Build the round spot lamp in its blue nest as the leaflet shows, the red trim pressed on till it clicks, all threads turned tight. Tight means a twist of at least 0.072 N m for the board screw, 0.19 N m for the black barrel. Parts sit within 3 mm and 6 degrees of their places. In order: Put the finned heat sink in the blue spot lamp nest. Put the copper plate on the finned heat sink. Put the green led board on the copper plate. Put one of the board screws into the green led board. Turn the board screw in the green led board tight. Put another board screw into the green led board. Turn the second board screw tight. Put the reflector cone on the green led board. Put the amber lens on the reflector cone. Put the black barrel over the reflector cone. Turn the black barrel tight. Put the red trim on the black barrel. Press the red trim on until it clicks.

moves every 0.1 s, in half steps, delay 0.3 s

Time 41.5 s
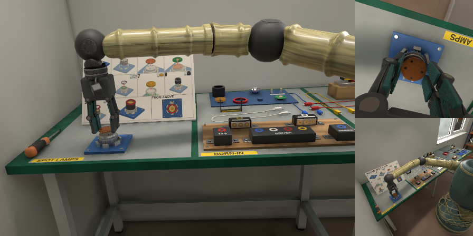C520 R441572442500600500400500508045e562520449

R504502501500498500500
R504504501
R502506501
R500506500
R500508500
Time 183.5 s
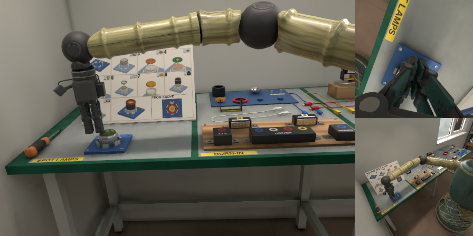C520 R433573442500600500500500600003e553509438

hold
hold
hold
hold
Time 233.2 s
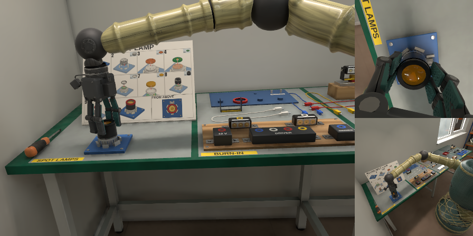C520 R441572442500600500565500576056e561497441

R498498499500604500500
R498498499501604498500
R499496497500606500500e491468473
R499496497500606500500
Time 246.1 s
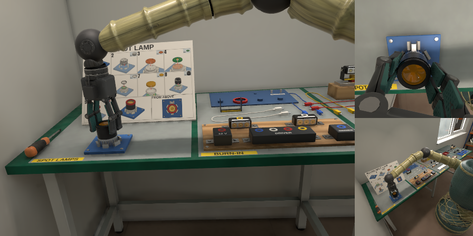C520 R441572442500600500583500444057e558486432

R501500498500526500500e494490487
R500500500500518500500
hold
hold
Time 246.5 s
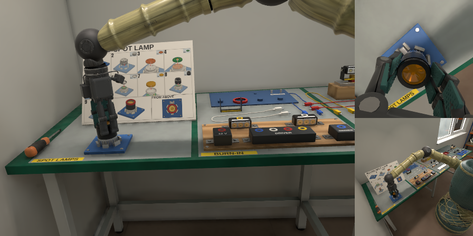C520 R441572442500600500547500412056e557483428

R500500500500504500512
hold
hold
hold
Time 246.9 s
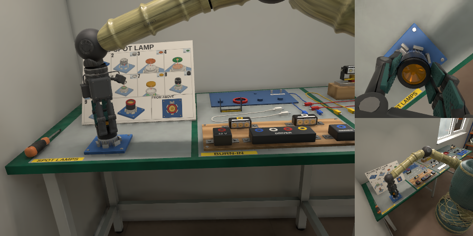C520 R441572442500600500543500410056e557482428

hold
hold
R501470498
R504444500500500500506
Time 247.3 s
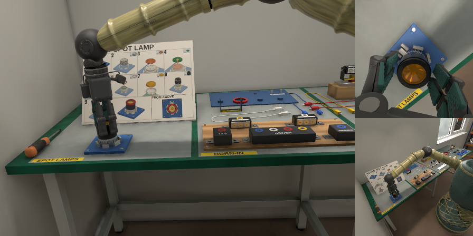C520 R441573442500600500541500409069e557482428

R526448506500496500500
R547476512500484500500
R565490521498452499500
R579494522498420499500
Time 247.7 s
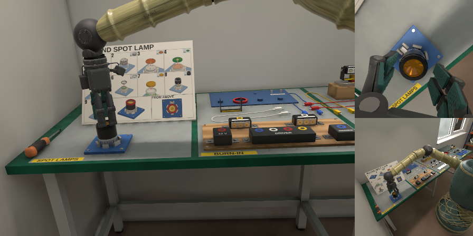C520 R444564442500600500542500409075e560478428

R597496527500406500500
R609498529500402500500
R617498530500402500500
R620500533499402497500
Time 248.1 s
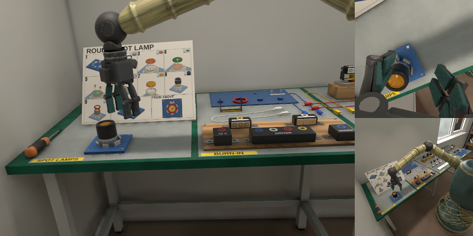C520 R461563447500600500582500443074e578474440

R620500533499402497500
R616502534498404499500
R612502539500404500500
R606500543501402498500
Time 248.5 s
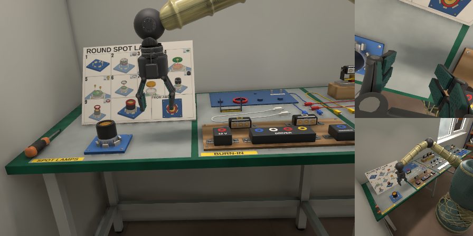C520 R490562455500600500597500523074e604475455

R600502545499402497500
R595502547499404497500
R592502557500406500500
R586500561500410500500
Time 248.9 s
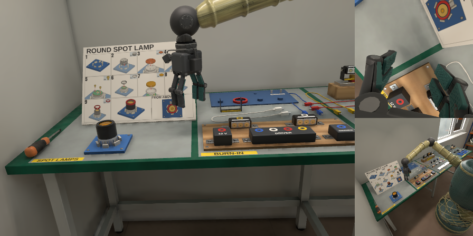C520 R510562463499600500563500578074e629481465

R584502567499414497500
R579500573501416498500
R570500580500416500500
R562500584500418500500
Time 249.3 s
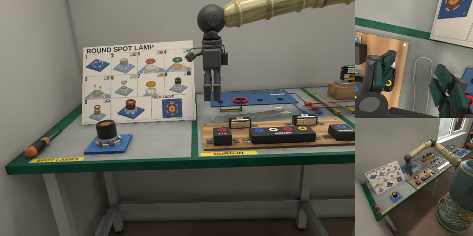C520 R529563477499600500499500600074e650490470

R555502585501420498500
R549502585501420498500
R544502586502418501500
R542508580502416501500
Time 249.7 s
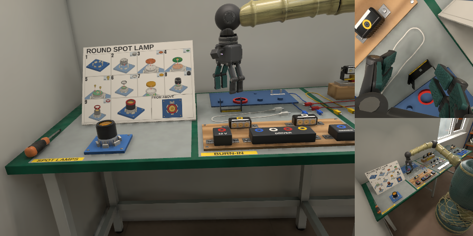C520 R544563495500600499441500580074e662498471

R537512572502416501500
R531524563502430501500
R530536556503454499500
R522546543501476498500
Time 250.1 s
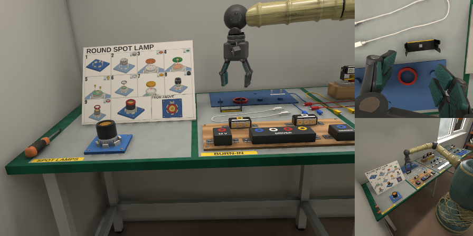C520 R553564513500600499404500530074e667505473

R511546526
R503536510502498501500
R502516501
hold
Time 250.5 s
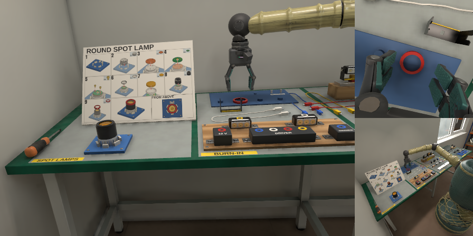C520 R558574523500600499400500507074e668510474

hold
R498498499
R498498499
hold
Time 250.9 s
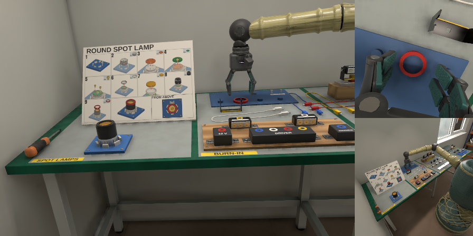C520 R558576523500600500400500507074e669511474

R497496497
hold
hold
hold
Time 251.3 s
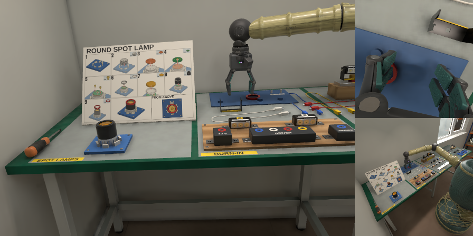C520 R558576523500600500400500507074e668511474

R521500512
R544500524
R555500530e538516495
R551500528
R545500524
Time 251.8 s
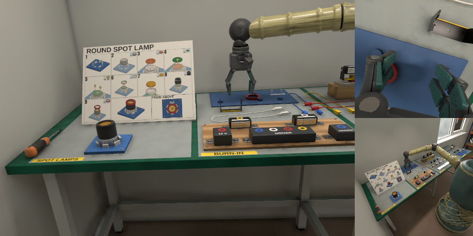C520 R563576526500600500400500507074e672511473

R536500518
R522498511
hold
hold
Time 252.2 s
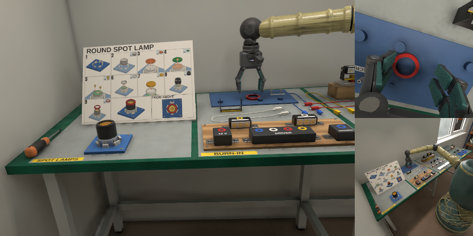C520 R572576531500600500400500507074e678513472

hold
R498514499
R500528500501500498500
R500530500
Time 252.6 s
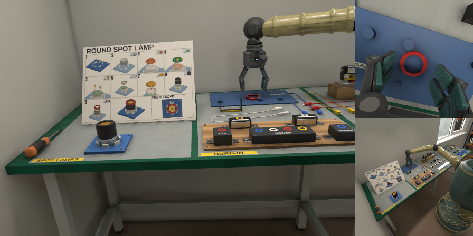C520 R573575532500600500400500507074e679513472

R499522497
R499514497
R500510500
R500506500
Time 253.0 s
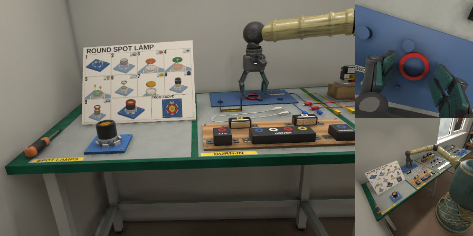C520 R574581532501600500400501507075e678515473

hold
R498500499500500500480
hold
hold
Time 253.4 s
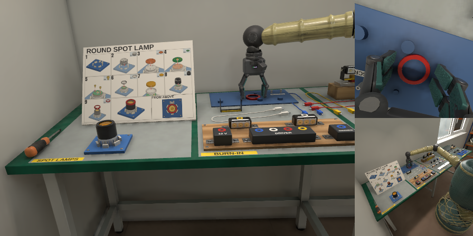C520 R574583532501600500400501507075e678516473

hold
hold
R501500498500500500496
hold
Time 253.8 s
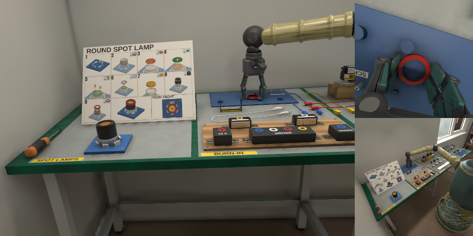C520 R573583532500600500400500507058e678516473

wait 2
R498492499
R498480499
R498460495
R495442490
R489430474
